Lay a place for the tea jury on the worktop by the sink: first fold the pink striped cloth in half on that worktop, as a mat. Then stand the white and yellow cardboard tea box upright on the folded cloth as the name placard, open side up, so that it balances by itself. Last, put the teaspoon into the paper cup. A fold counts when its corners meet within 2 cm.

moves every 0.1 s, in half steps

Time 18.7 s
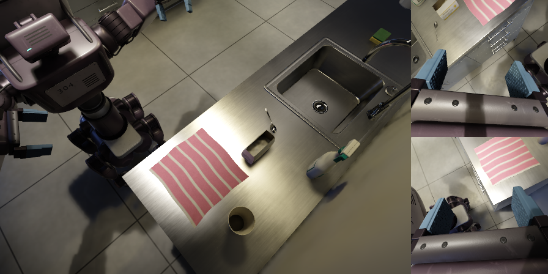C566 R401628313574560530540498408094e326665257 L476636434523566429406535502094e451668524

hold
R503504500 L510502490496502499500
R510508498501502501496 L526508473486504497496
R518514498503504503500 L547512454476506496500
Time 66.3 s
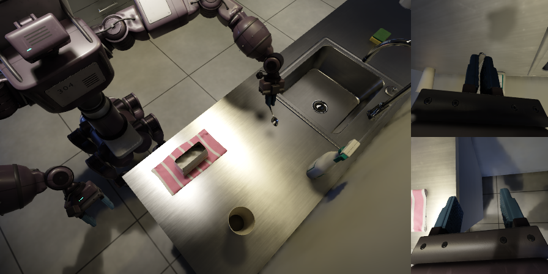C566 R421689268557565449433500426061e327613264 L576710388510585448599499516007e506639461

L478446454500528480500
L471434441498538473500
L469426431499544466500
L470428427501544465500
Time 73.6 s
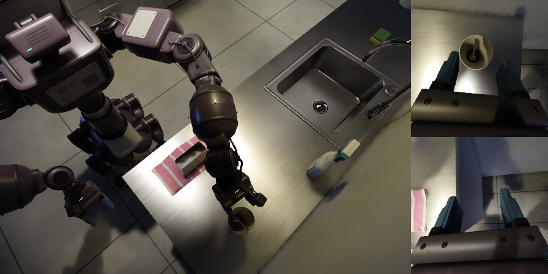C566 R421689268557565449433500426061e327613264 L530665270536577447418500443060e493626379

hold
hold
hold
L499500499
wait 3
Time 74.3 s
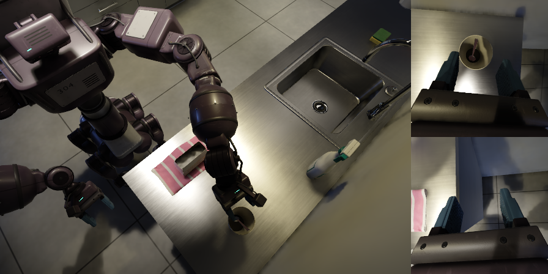C566 R421689268557565449433500426061e327613264 L530665270536577447418500443060e493626379

hold
hold
hold
hold
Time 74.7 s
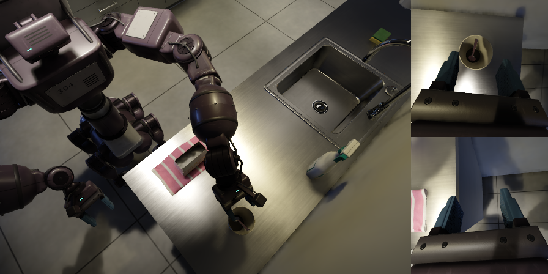C566 R421689268557565449433500426061e327613264 L530665270536577447418500443060e493626379

hold
hold
hold
hold
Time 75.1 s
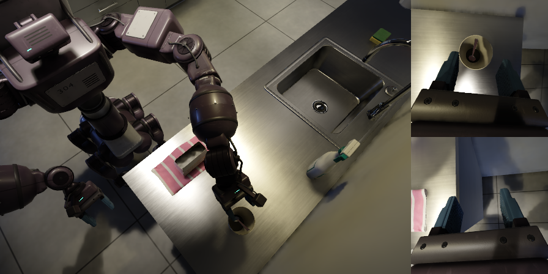C566 R421689268557565449433500426061e327613264 L530665270536577447418500443060e493626379

done
